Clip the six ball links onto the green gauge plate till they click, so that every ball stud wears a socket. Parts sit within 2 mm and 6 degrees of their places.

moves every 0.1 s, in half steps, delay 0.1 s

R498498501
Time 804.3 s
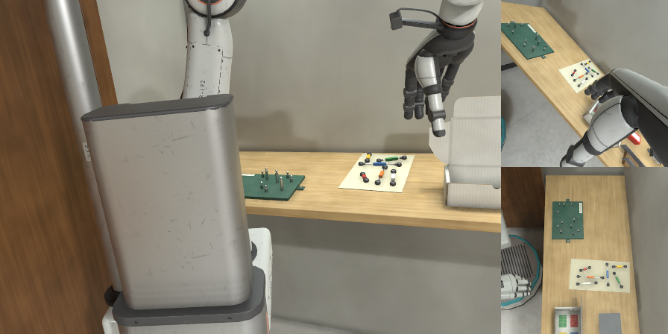C518 R585553460499600500507500600136t521485675i530648677m506649678r482650673l460647646e486480442

Ri499500500m500497500
Ri497500500m500473498r500485502l500497502
R498500501i494500500m501438479r501441491l502469509
Ri493500499m502424446r502417458l509424494
Rm503446440r503431425l510415454
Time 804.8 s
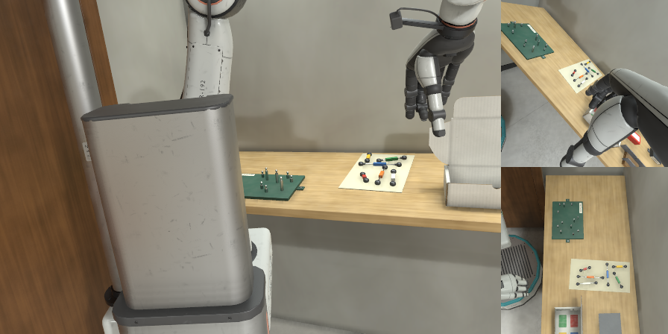C518 R585553460499600500507500600118t521484675i525648677m506599665r483606670l462625654e486480442

Rm502478458r502470436l506447436
Rm501496484l501487453
Rm500499491r501500492l500502479
Ri500501500m500500494r501500497
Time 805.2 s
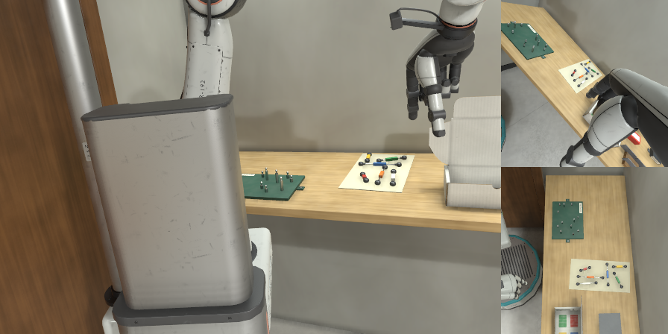C518 R585553460499600500507500600097t521484675i522643678m509562611r485557596l469554591e486480441

R497502509494500499500t500506501i500496500l501501495
R497506521486498500500t500511501i500490500
R494512538473498499500t500513501i500488500
R495516554463498495500t500513500i500489500
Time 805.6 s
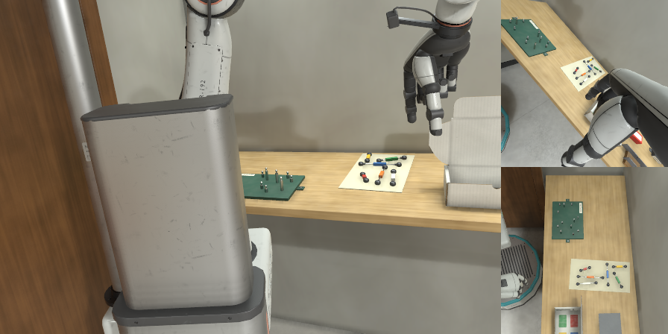C518 R585555462499600492506508600084t522493676i522635678m509562606r486557594l470556585e486480442

R493520567457498490500t500512500i500488500
R494522571454500485500t500512500i500488500
R494524575456500481500t500513500i500489500
R496524577460500476500t500512500i500489494
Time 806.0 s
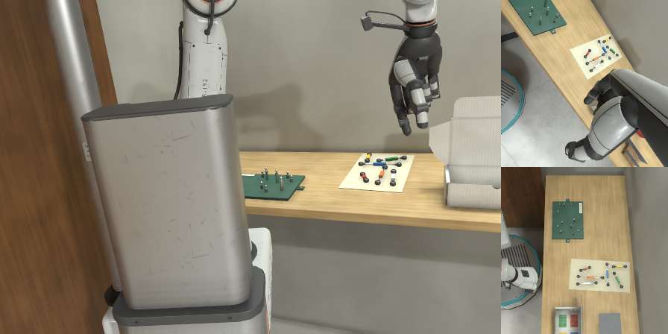C518 R584559475506591460508540591061t522509677i522620678m509562606r486557594l470556585e483480446

R497526579465498473500t500510499i500488488
R497526579470496469500t500509494i501488481
R498526578478496467500t500510486i501489485
R500528577484494465500t501508483i502490491
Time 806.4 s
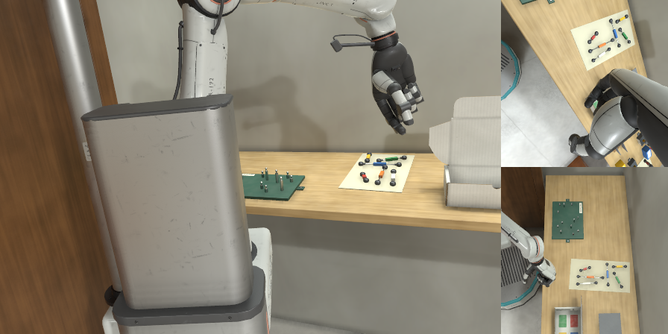C518 R585564491523574437518560578037t522523673i523602661m509562606r486557594l470556585e482480451

R501528574490490463500t500503491i502490497
R501528574495488463500t501506491i501494499
R501526574500488464500t501510495i500495500
R503528574505486463500t502510495i500496500
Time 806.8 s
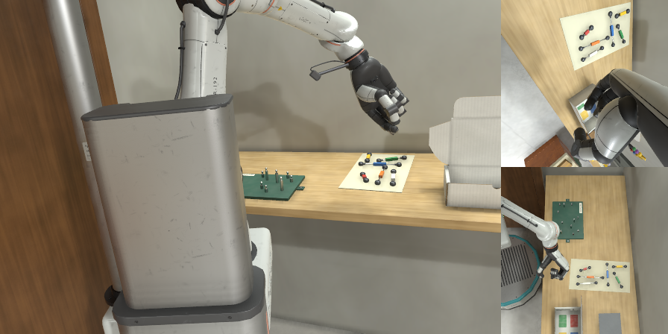C518 R587570507545560434530560574023t523532657i525592656m509562606r486557594l470556585e481480455

R504528572510484467500t501508499
R506528570515482471500t501504500
R507528569518480476500i500499500
R509528568520480480500t500502500
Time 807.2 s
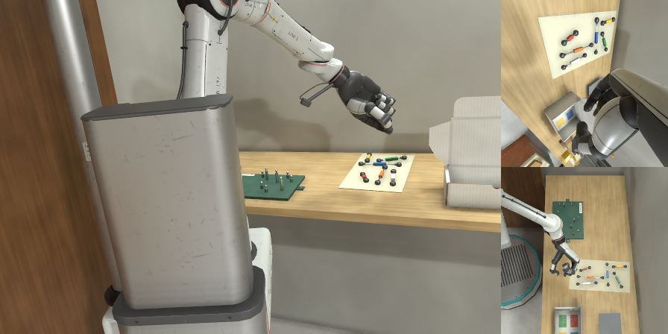C518 R589575524565551444534547582012t524542655i525589656m509562606r486557594l470556585e481481459

R510528570522480486500t500499500
R512528569522480490500t500503498i501495498m500500498r500500498l500500499
R515526567524480494500t500502500i500499500m500501500r499500500l500499500
R515526567525480498500t500505499i500496499m500500499r500500499l501500499
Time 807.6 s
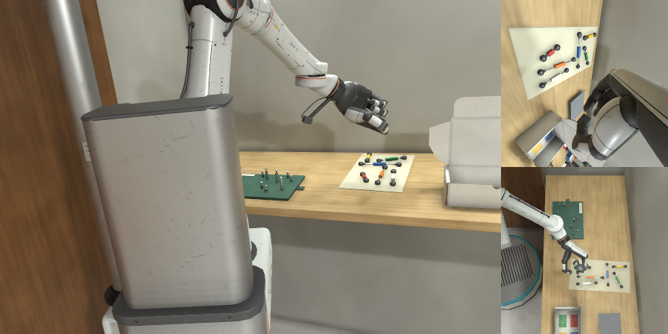C518 R592581542577552462526530592009t524544654i525587656m509562604r486557593l470556584e484482463

R517528566524482504500t500501501i500502501m500500501r500500501l501500501
R519526566523482506500
R522524567521482510500
R522526567519482514500t500499500
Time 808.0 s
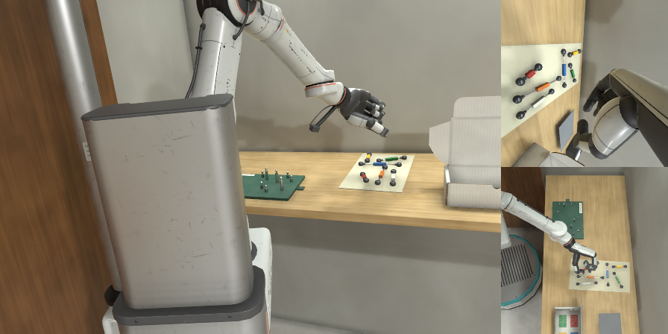C518 R596588558578559481513514598008t524545655i525588657m509562605r486557594l470556585e489485469

R522524560516486513500
R522518552513488513500
R521512551512488514500
R523514554508488516500
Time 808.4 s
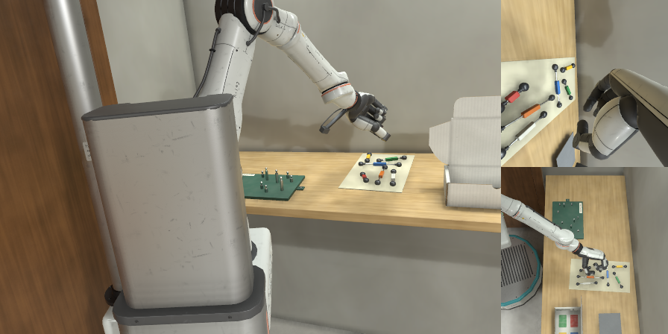C518 R600595572573568495502505600009t524545655i525589657m509562605r486557594l470556585e497489476

R526518565507488517500
R528516568504490517500
R529514562500494514500
R528516561497496514500
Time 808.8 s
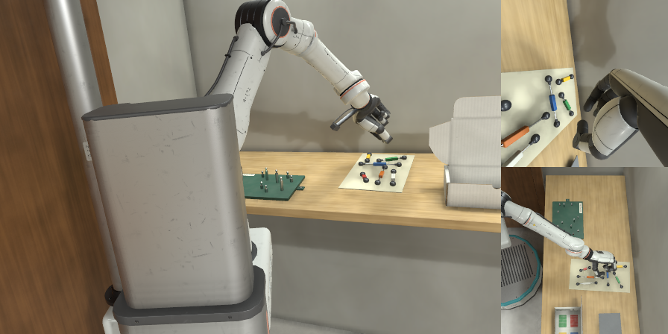C518 R604601586564577502494502600009t524545655i525589657m509562605r486557594l470556585e506497484

R528522565498498511500
R530524564497498507500
R528526558496500505500
R522520545498502501500
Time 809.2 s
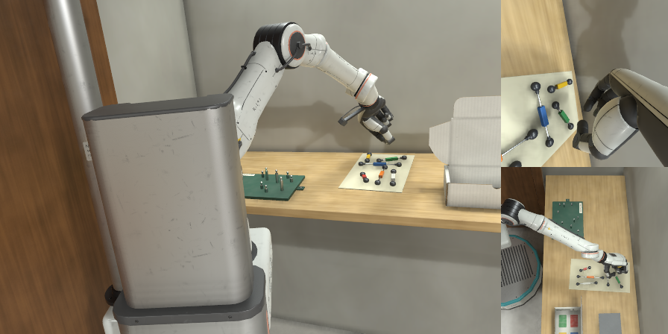C518 R610607600557582499492506600009t524545655i525589657m509562605r486557594l470556585e515510494

R515512526
R507504510502500499500
R504500499
hold
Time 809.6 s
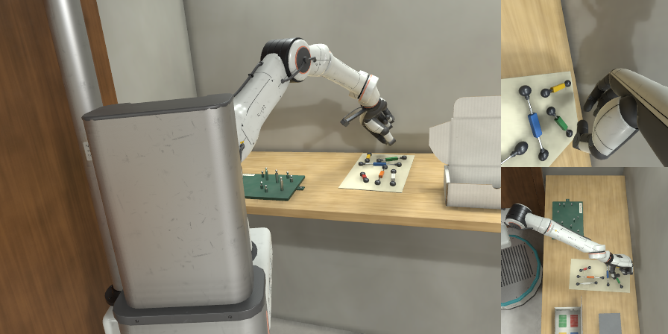C518 R613610605556583498493507599009t524545655i525589657m509562605r486557594l470556585e518519500

hold
R499496498
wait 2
R498494497
hold
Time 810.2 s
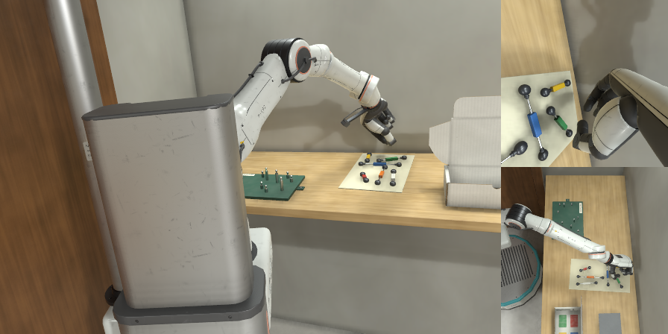C518 R613610605557582498493507600009t524545655i525589657m509562605r486557594l470556585e518519500

hold
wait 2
R501498494
R502498492500502500500
R502500489
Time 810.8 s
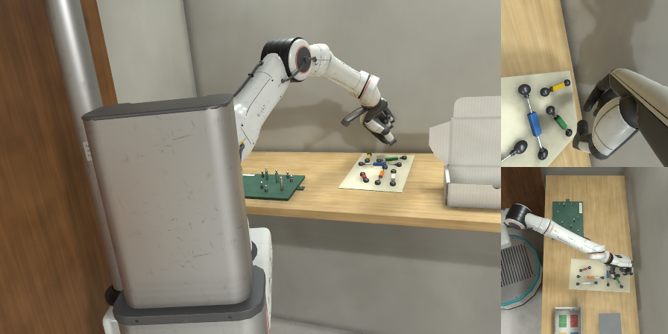C518 R613610605557582498493507600009t524545655i525589657m509562605r486557594l470556585e518518500

R503502491
R503504491
R503504491500502500500
R502504492
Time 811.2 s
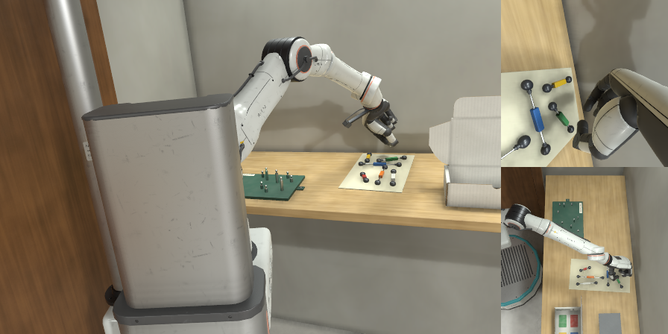C518 R614611603556582498494507600009t524545655i525589657m509562605r486557594l470556585e519518499

R502506492
R502506492
R502506492
R502506492499502498500
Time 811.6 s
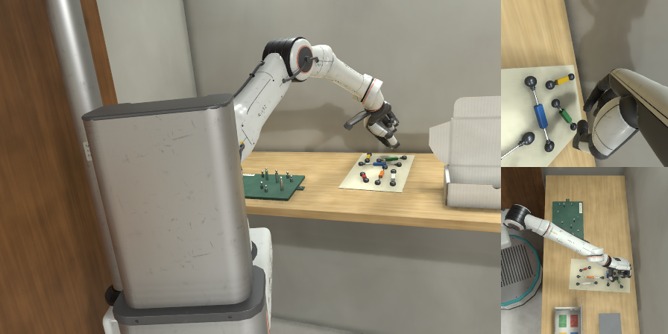C518 R615613602556582497495507600009t524545655i525589657m509562605r486557594l470556585e519518499

R501508494
R499506498500500500500
R499506498
R498506497
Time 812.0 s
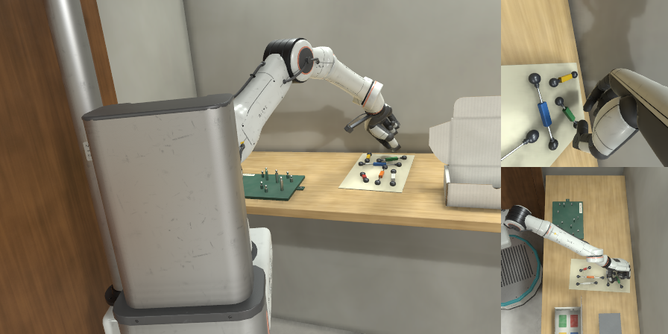C518 R616615601557582496496508600009t524545655i525589657m509562605r486557594l470556585e520519499

R498508497
R499508498
R499508498
R499508498
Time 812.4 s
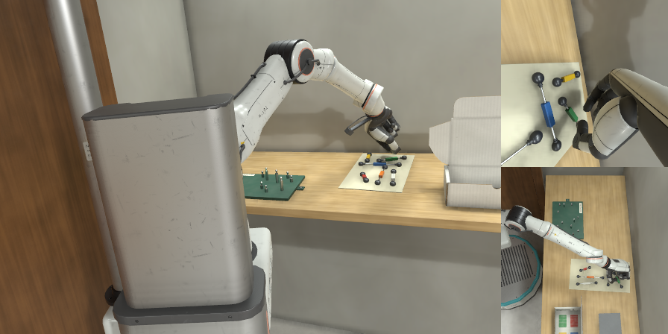C518 R616617601557582496496508600009t524545655i525589657m509562605r486557594l470556585e520520499

R496508498
R497506499
R499506498
R499506498
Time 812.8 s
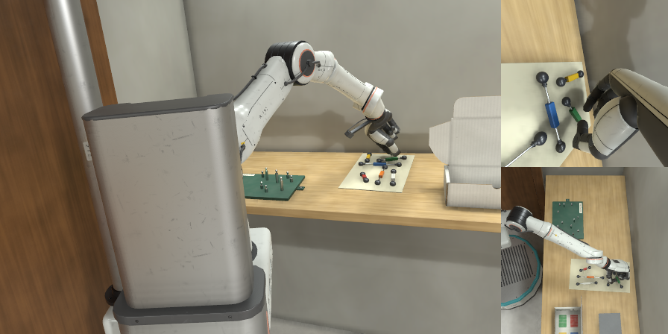C518 R616619601557582496495508600009t524545655i525589657m509562605r486557594l470556585e520521500

R499506498
R497506499
R498508497
R498508497
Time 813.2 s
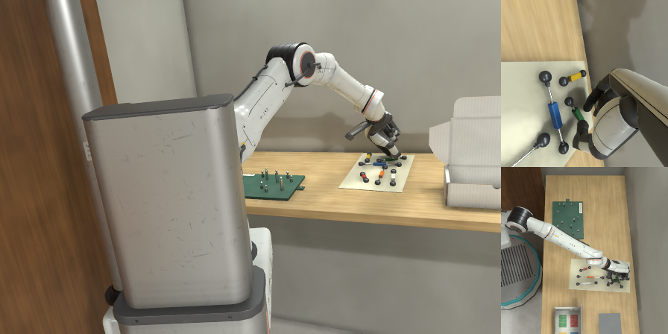C518 R616621601557582496496508600009t524545655i525589657m509562605r486557594l470556585e521522500

R499508498
R497508499
R497508499
R499496498i499500500
